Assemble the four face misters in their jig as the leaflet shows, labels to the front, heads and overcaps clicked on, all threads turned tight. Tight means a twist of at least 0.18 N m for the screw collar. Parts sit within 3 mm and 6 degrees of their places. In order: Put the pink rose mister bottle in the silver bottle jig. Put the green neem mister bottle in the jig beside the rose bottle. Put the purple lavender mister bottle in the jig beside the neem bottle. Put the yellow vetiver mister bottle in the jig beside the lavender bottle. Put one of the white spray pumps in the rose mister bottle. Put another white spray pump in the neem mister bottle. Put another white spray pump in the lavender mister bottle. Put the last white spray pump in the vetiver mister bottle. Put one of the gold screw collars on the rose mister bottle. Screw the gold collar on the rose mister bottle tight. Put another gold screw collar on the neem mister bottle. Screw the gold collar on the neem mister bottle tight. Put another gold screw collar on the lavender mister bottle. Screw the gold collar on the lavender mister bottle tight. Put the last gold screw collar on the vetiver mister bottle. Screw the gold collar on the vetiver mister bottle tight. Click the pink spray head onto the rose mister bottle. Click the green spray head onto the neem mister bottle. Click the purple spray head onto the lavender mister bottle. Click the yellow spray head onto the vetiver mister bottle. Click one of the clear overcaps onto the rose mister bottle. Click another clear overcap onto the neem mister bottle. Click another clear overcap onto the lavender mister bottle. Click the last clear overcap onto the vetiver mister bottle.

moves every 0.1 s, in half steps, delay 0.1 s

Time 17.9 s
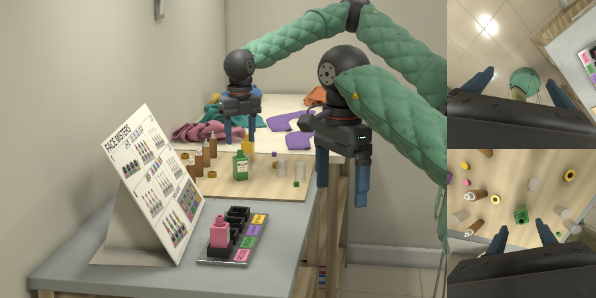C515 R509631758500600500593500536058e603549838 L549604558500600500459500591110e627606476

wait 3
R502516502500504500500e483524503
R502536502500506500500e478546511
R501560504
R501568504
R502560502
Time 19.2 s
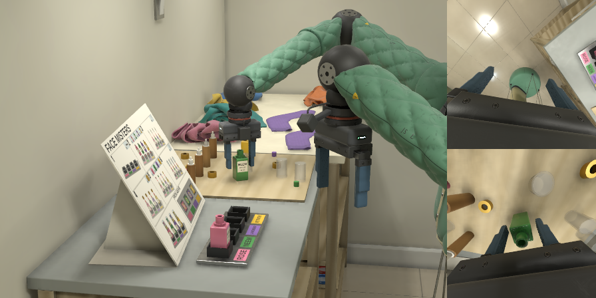C515 R509650758500600500594500533058e598561841 L549604558500600500459500591110e627606476

hold
R502496502500500500460
R502496502500500500460
R502498502500500500460
R502498500500500500490
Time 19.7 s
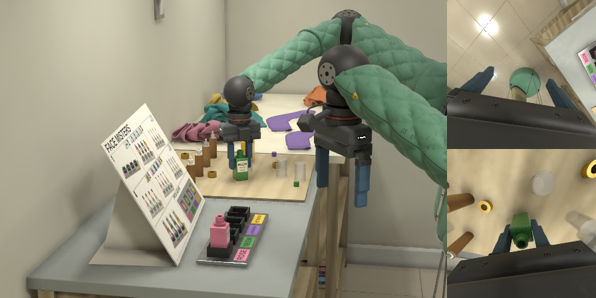C515 R509650758500600500594500533036e598561841 L549604558500600500459500591110e627606476

R502498500500500500490
R502498500500500500490
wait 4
R504484503
R503468496e495486491
R499454467500494500500e480474476
R497448433500488500500e460468461
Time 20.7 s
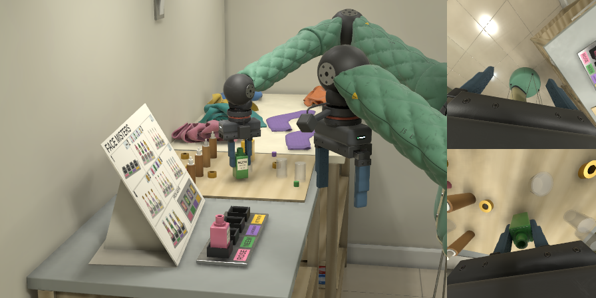C515 R509646757500600500594500534036e598558839 L549604558500600500459500591110e627606476

R495460404500480500500e440470446
R493474392500476500500e429476438
R492484385500472500500e422482431
R492486385498470500500e422486429
R494486388498470502500e425486423
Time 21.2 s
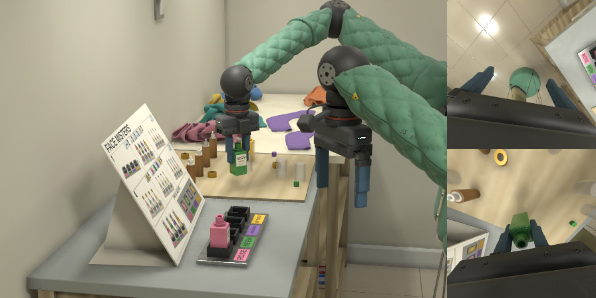C515 R507639730500600501585499552036e581551824 L549605558500600500459500591110e627606476

R494486388498470502500e428490421
R495486384500470500500e426494417
R494486386500470500500e429498415
R492486385498470500500e431498412
R492486385498470500500e436500410
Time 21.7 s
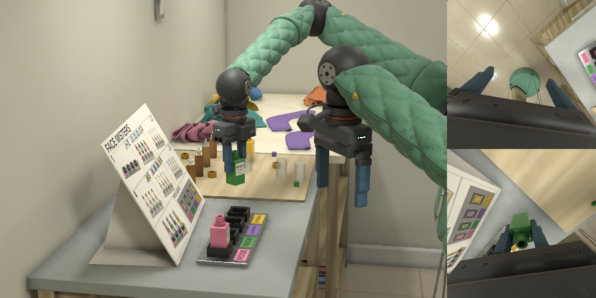C515 R504636700500600501568499573036e564547804 L549604558500600500459500591110e627606476

R495486384498470502500e439502405
R495486384500470502500e441506401
R494484388500470502500e445508402
R494486388500470500500e447510400
R494486388498470500500e452514399
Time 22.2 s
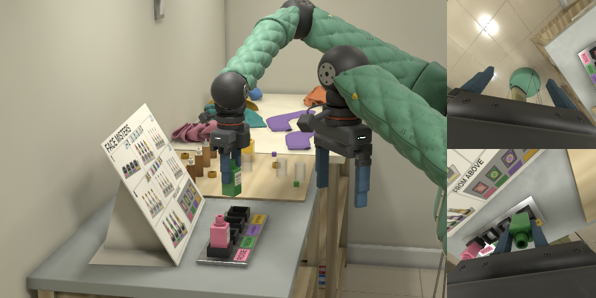C515 R502633670500600501546499589036e551547779 L549604558500600500459500591110e626606476

R494490390498472500500e456516398
R495494396498474502500
R496500410500476502500
R497512441500482502500
R499518467500488500500
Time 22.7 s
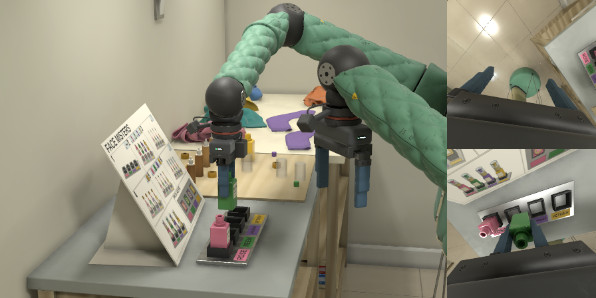C515 R500633643500600501523499597036e542551759 L549605558500600500459500591110e626606476

R502512488
hold
hold
hold
hold
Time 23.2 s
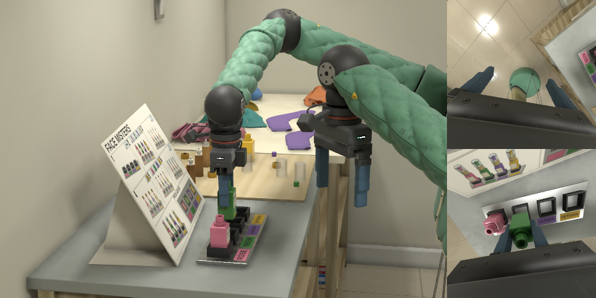C515 R499635640500600501520499598036e541552757 L549604558500600500459500591110e626606476

hold
hold
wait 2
R502508502
R499522504e491516490
R501534504e488522488
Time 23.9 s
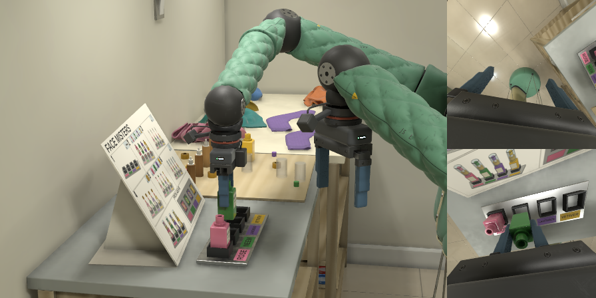C515 R499637640500600501520499598036e540553757 L549604558500600500459500591110e626606476

R502540502e488524488
R504540501
R502536500
R502526500
R504518503
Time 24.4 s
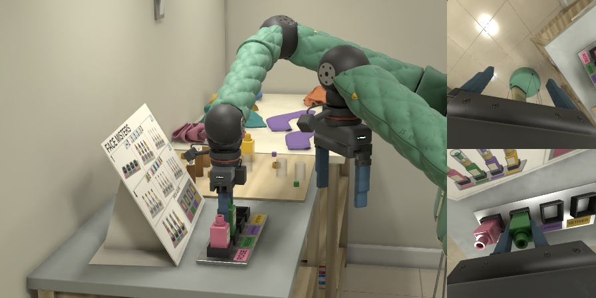C515 R499647640500600501520499598036e538558756 L549604558500600500459500591110e626606476

R504506503
R502500502
hold
hold
R502498500500500500516
hold
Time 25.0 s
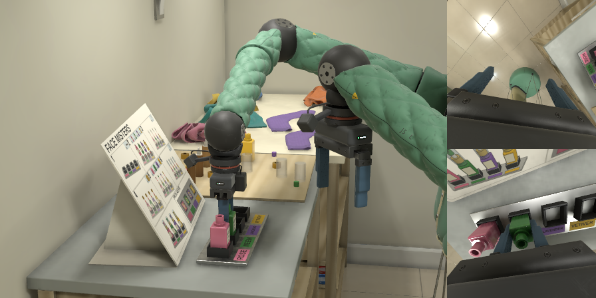C515 R499649641500600500520500598036e538559756 L549604558500600500459500591110e626606476

hold
hold
R502494502
R504476503
R504456503
